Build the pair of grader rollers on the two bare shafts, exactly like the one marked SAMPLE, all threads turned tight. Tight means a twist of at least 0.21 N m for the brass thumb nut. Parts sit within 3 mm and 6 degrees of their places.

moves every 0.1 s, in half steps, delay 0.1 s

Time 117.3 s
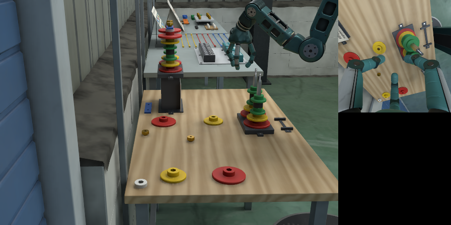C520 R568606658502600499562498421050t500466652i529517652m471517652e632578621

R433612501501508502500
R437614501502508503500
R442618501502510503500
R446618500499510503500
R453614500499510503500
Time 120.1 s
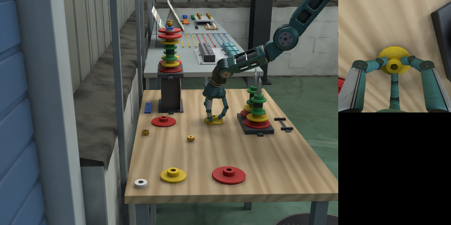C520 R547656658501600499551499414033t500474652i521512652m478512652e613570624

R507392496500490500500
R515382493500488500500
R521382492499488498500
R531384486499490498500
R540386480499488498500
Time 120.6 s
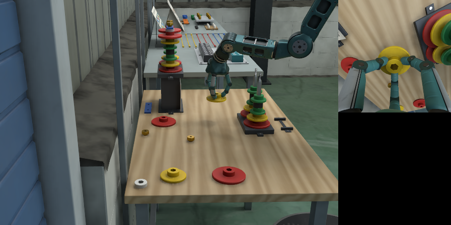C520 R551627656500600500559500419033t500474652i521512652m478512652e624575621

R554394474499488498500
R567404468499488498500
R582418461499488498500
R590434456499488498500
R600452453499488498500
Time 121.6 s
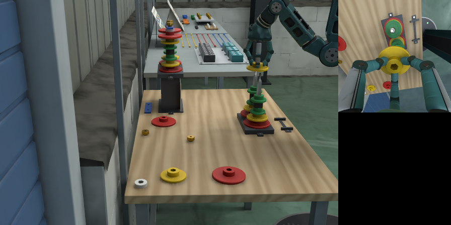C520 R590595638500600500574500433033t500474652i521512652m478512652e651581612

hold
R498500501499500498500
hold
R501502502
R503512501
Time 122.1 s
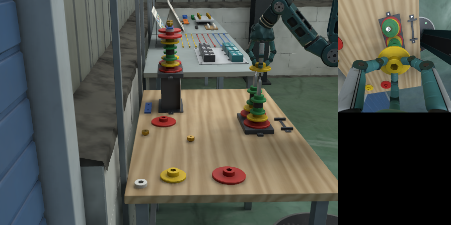C520 R590595637501600499574499433033t500474652i521512652m478512652e651581612

R503524501
R501530502
R501532502
R500532500
R502534499
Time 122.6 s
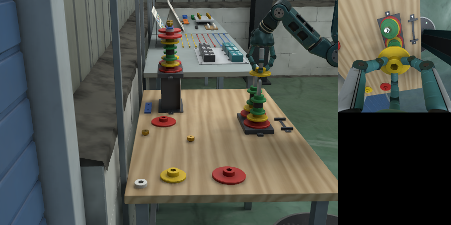C520 R590602638501600499574499433033t500474652i521512652m478512652e656581610

R500532500
R500532500
R499542498
R500556500
R503560501
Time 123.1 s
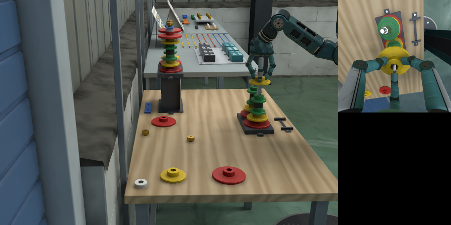C520 R590611638501600499574499433033t500474652i521512652m478512652e660580609

R502552499t500510496i488492494m512493495
R502532499t500504498i495497498m505497498
Rt500499500i501500500m499500500
R501500502t500499500
Rt500498500i502501500m499501500
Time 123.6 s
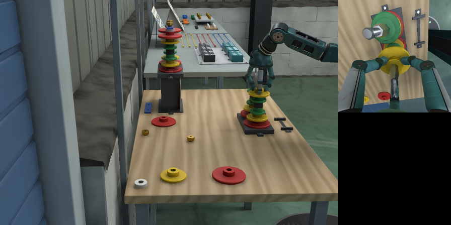C520 R591622637501600499574499433036t500473652i522513652m477513652e665580608

Rt500498500i502501500m499501500
Rt500497500i503502500m497501500
hold
Ri503502500
Rt500499500m499501500
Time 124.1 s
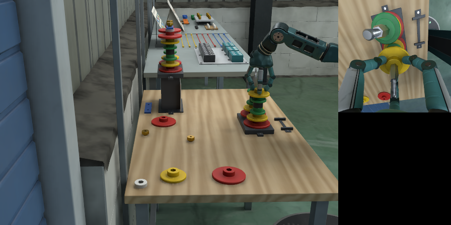C520 R591622638501600499574499433043t500469652i526515652m474515652e665580608

hold
Rm499501500
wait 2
R500470500t500497500i502501500m498501500
R498438501
R498408501
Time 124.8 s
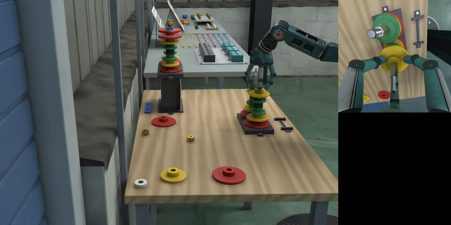C520 R591617638501600499574499433048t500467652i528516652m472516652e664580608

R496396498500498500500
R479408489500492500500
R460438477499484498500
R430474463499474498500
R408506449499468498500
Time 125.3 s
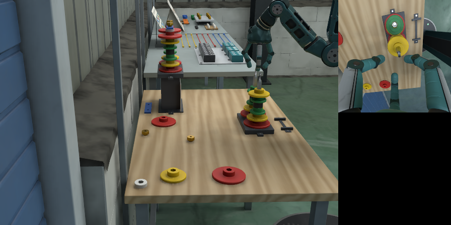C520 R585596634500600500579500439050t500466652i529517652m471517652e650581612

R399530442500468500500
R400546444500470500500
R403556445498474501500
R404560446498478501500
R404564446499480503500
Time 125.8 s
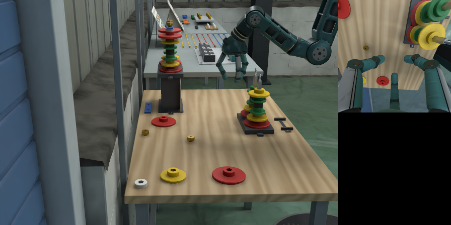C520 R556608618502600500593498464050t500466652i529517652m471517652e631578612

R404566446498480504500
R407566447498482504500
R408566449499484503500
R410570449499486503500
R421574455499486503500
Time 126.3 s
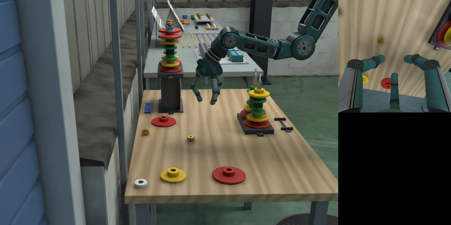C520 R534624606502600500598498478050t500466652i529517652m471517652e617573609

R442568467499490503500
R468556482
R487532494498498504500
R497512499
hold
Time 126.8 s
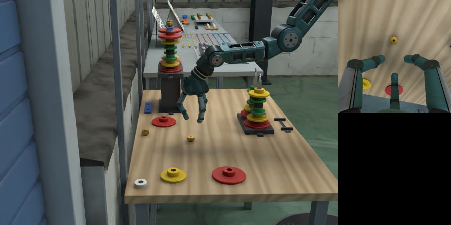C520 R523637600501600499599499485050t500466652i529517652m471517652e604565605

hold
B501500501
B505500508
B513500522
R499502498 B523501539
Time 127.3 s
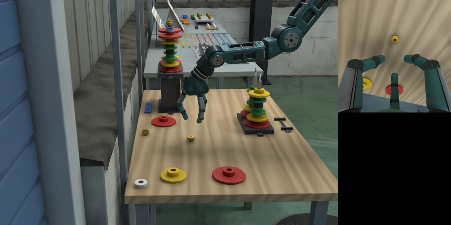C520 R522637598501600499599499486050t500466652i529517652m471517652e603565605

B532502553
B539502563
R495504498502500499500 B543503569
B545503572
R501500497 B543503570
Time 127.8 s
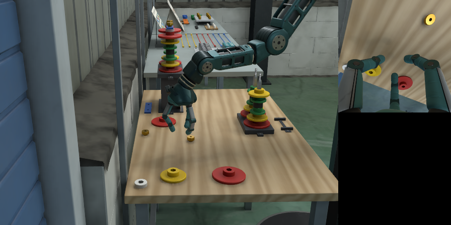C520 R507637564501600500599499511050t500466652i529517652m471517652e584565591

B540502564
B534502556
B527501544
B518501529
R502496504 B508500513
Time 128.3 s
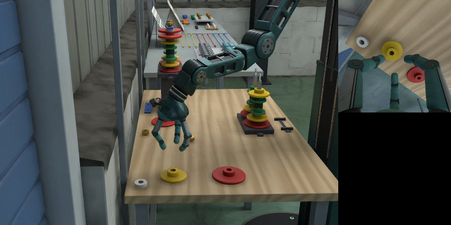C520 R501638537501600500596499529050t500466652i529517652m471517652e572565577

R503496506
hold
hold
hold
hold
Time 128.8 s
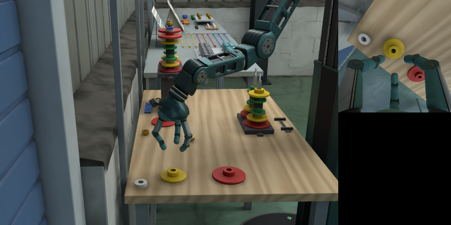C520 R502637537501600500596499529050t500466652i529517652m471517652e572565577

hold
hold
hold
hold
hold
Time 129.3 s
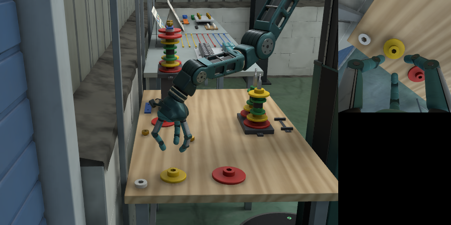C520 R502637537501600500596499529050t500466652i529517652m471517652e572565577

R498504500
R500516500e500516500
R500532500e500534500
R502546500e500544500
R500552500e498542498
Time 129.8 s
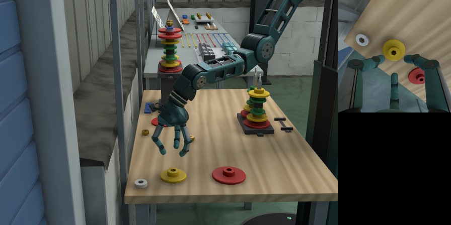C520 R502644537501600500596499529050t500466652i529517652m471517652e572571577

R498550500e498540498
R498542500e500542500
R500524500e504542502
R502508500
hold
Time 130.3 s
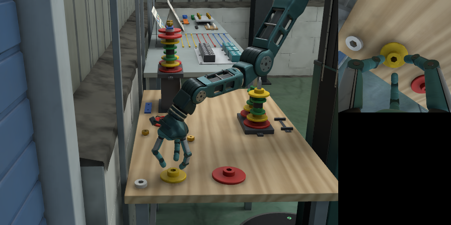C520 R502652537501600500596499529050t500466652i529517652m471517652e572580577

hold
hold
hold
R498510500
R496520500t500502500i499499500m501499500
R496526500t500503499i496498499m504498499
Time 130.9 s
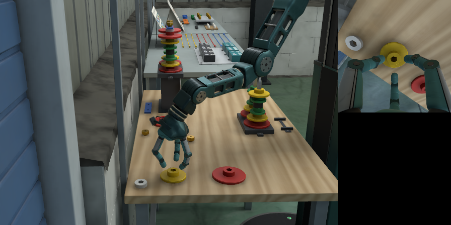C520 R502654537501600500596499529050t500466652i529517652m471517652e571580576

R498526500t500501500i499499500m502499500
R500524500t500504500i496498500m504498500
R500520500t500503501
R500512500t500504500i496498500m504498500
Rt500504500i496498500m504498500
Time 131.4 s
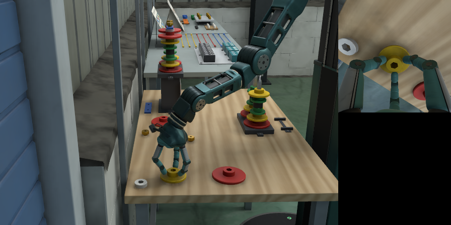C520 R501660537501600500596499529041t500471652i525514652m475514652e569578575

Rt500505500i496498500m504498500
Ri496498500m504498500
Rt500502499i497498499m503498499
Rt500507497i491495496m510494496
Rt500512494i485491492m516491492
R500496500t500513495i484491492m516491492
R500472502500504500500
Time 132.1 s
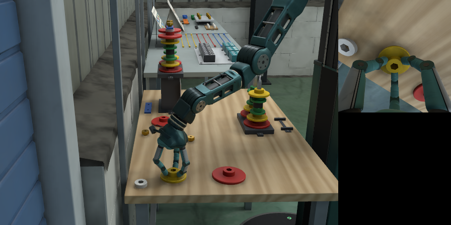C520 R501660537501600500596499529033t500474652i521512652m479512652e569578575

R501442508500508500500
R505414526500516500500
R511398545500524500500
R514394559500530500500
R513396567502532498500
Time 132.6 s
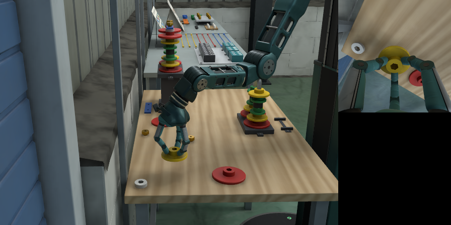C520 R503638545500600499599500513033t500474652i521512652m479512652e577584582

R513400573502534498500
R513404575502534498500
R516404579502536498500
R516408583502538498500
R519414587502540498500
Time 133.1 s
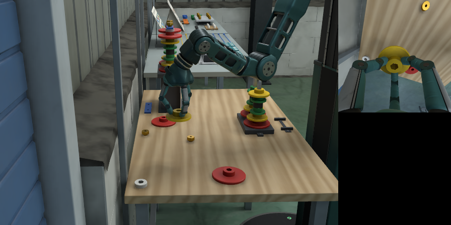C520 R507612565500600499598500481033t500474652i521512652m479512652e577586587

R519420593502542498500
R520432601502544498500
R520446603502544498500
R517466587502538498500
R512484565502528498500
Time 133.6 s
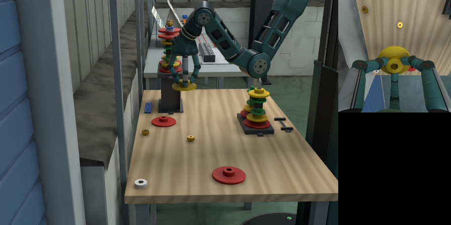C520 R513596589500600499584499446033t500474652i521512652m479512652e573585593

R508494535502516498500
hold
R498500500502500500500
hold
hold
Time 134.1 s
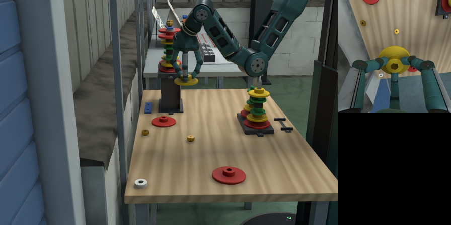C520 R514596594501600499580499441033t500474652i521512652m479512652e572585594

B499500499
B495500493
B486500481
B476501466
B466501453
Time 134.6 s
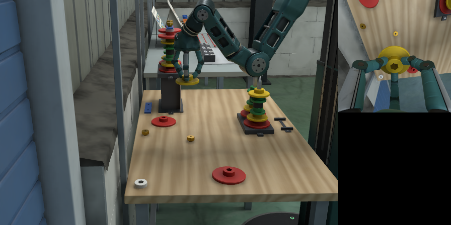C520 R517596601502600500577499437033t500474652i521512652m479512652e577585598

R509494507 B458502443
B452503434
B447504427
B444504424
B444504424
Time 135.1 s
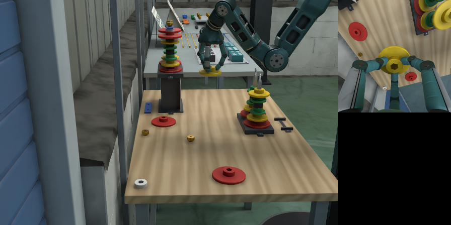C520 R546596632501600499560499420033t500474652i521512652m479512652e602585614

B445504426
B448504431
B453503437
B460502447
B468502459
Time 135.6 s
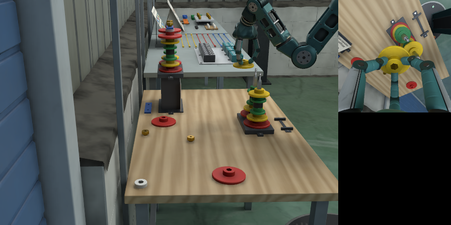C520 R579595653500600499540499408033t500474652i521512652m479512652e626585623

B478501470
R494502499 B488501485
R493502498
hold
hold
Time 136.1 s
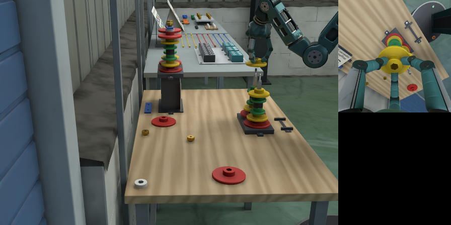C520 R590596657500600499533499406033t500474652i521512652m479512652e638585625

hold
hold
hold
hold
hold
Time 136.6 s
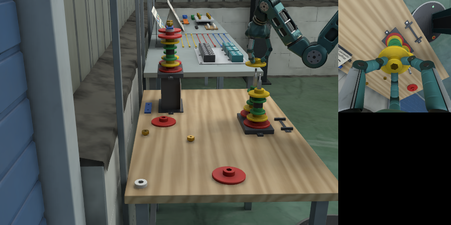C520 R589596657501600499533499406033t500474652i521512652m479512652e638585624

R502514499 B500500500
R507528496
R507536496500502500500
R503536497
R502536499
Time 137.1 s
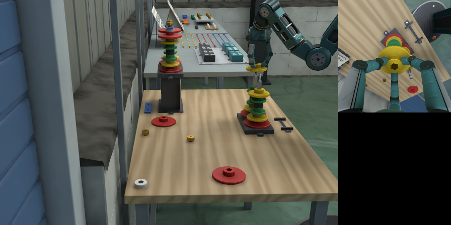C520 R590601657501600499532499405033t500474652i521512652m479512652e641587623

R500538500
R500540500
R500542500
R502548499
R502552499t500509496i489493495m512493494
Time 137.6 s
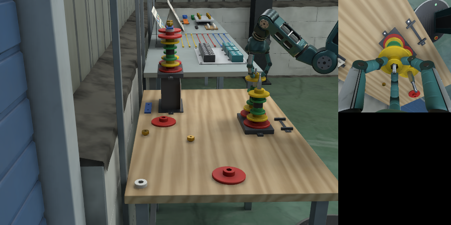C520 R590614657501600499532499405033t500474652i521512652m479512652e648590620

R502536499t500503499i496498499m504498499
Rt500499500i501500500m499500500
Rt500499500i501501500m499501500
Rt500498500i502501500m499501500
Rt500498500i502501500m498501500
R500500500t500497500i503502500m497502500
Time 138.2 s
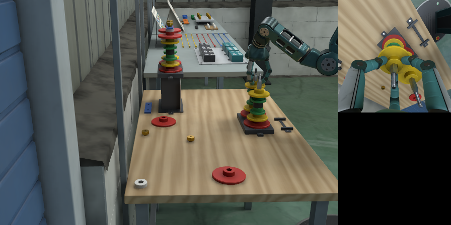C520 R590618657501600499532499405038t500472652i523513652m477513652e650591619

Rm498501500
Ri502501500m498501500
Ri502501500m498501500
hold
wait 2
R500468500t500497500i502501500m498501500
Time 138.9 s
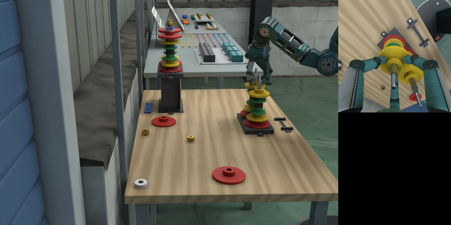C520 R590618657501600499532499405046t500469652i527516652m473516652e650591619

R498434501
R498408504t500498500i502501500
R493404511500504500500
R479426534499512498500
R462460561499518498500
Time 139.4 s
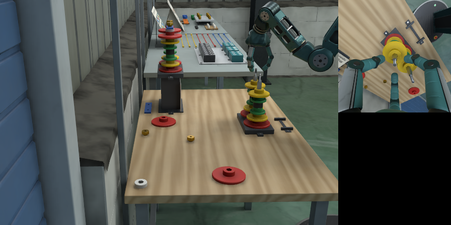C520 R589599658500600500530500405050t500466652i529517652m471517653e638585625

R455508577499522498500
R453550578500522500500
R462586566501522502500
R470606549503520500500
R482596528503514500500
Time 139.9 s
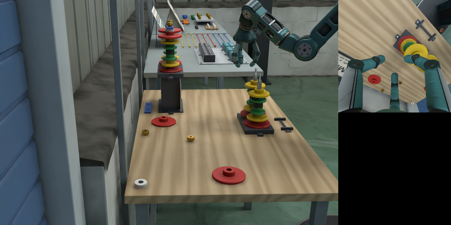C520 R578609677501600498511498401051t500466652i529517652m471517653e632579633

R492572515501508502500
R497540505
R498514501501502502500
hold
hold
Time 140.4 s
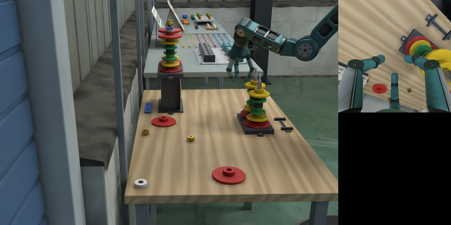C520 R576622680501600499505499400051t500466652i529517652m471517653e633580633

hold
B506500504
B518500511
B531500519
B542501525
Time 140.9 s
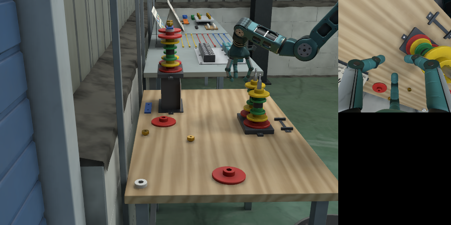C520 R571621679500600499507499400051t500466652i529517652m471517653e626580633

B551501532
R494504499 B558502536
B563502540
B566502542
R499500498 B565502541
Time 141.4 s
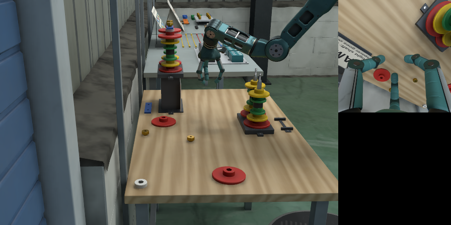C520 R534622672501600499520499402051t500466652i529517652m471517653e593580633

B562502540
B556502537
B548502531
B538501524
R506496499 B526501515
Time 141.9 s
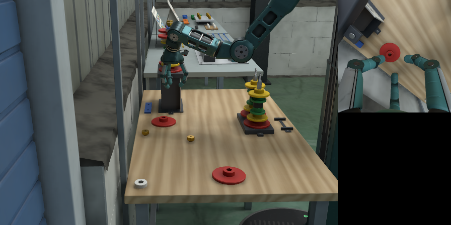C520 R497622659502600499533499406051t500466652i529517652m471517653e564580630

R505496502 B514501508
hold
hold
hold
hold
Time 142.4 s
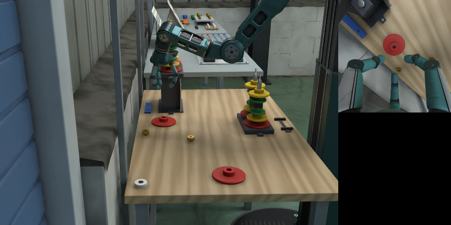C520 R492622657501600499535499406051t500466652i529517652m471517653e560580629

hold
R498502501
hold
hold
hold
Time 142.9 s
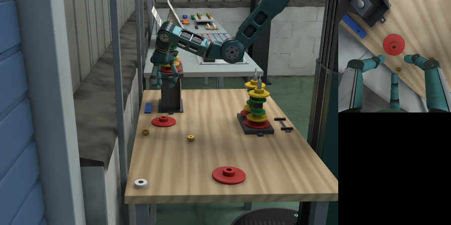C520 R492622657501600499535499406051t500466652i529517652m471517653e560580629

hold
R499518503 B500500500
R498538505
R500566504500502500500
R501588502
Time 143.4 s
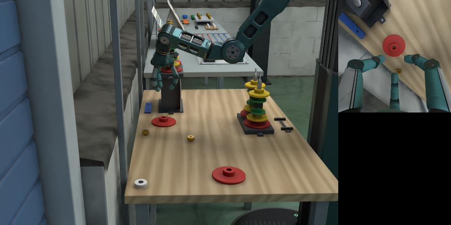C520 R491627658501600499535499406051t500466652i529517652m471517653e561581629

R502598499
R502596499
R501576497
R500552500
R500524500
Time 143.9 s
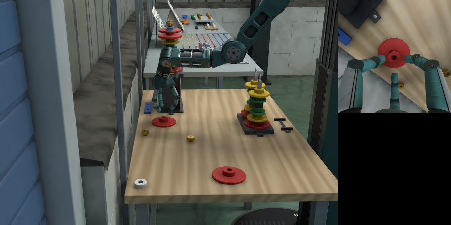C520 R492650658502600499534499406051t500466652i529517652m471517653e561580629

R500508500
hold
hold
R499508498
R501520497t500502500i498499500m501499500
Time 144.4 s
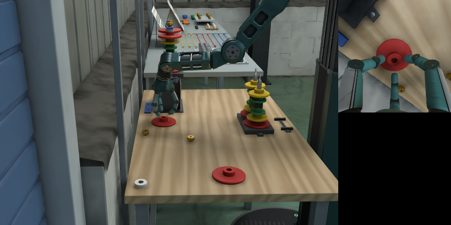C520 R492653658501600499534499406051t500466652i529517652m471517653e560580629

R502524499t500504499i496497499m505497499
R500524500t500502500i499499500m502499500
R500524500t500504500i496498500m504498500
R500522500m504498501
Rt500504500i496498500m504498500
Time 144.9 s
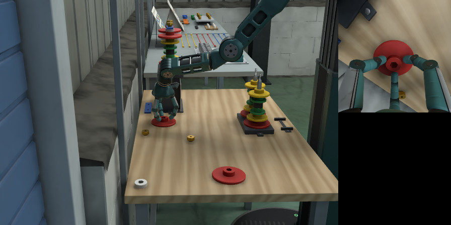C520 R492659657501600499534499406043t500470652i526515652m475515652e559579630

Rt500501500i496498500m505497500
Rt500499500i496498500m501499499
Ri496498500
Ri499499500
Rt500505499i495497498m508495498
Rt500510497i490494495m513492495
R500496500500498500500i491495496m512493496
R503470501500496500500t500509497i489494495m512493495
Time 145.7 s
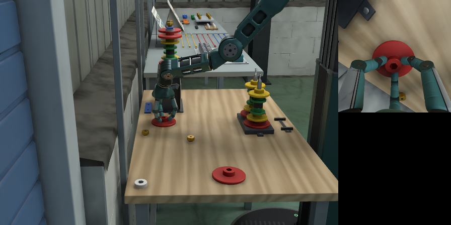C520 R492660657501600499535499406035t500472652i521512652m478513652e558579630

R505438502500494500500
R517408504500490500500
R531392507500486500500t500511496i488493494m515492493
R541384509500484500500t500512495i486492493m517491492
R548382511499484498500t500513495
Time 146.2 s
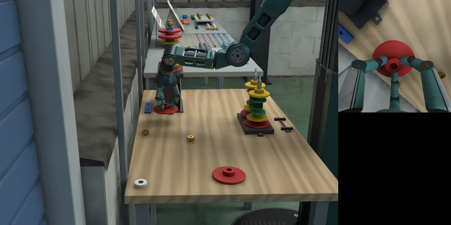C520 R496639659500600500543500410034t500472652i520512651m478513652e569585629

R552382511499486498500
R557384511499486498500
R563388517499488498500
R572396522499492498500
R569412541
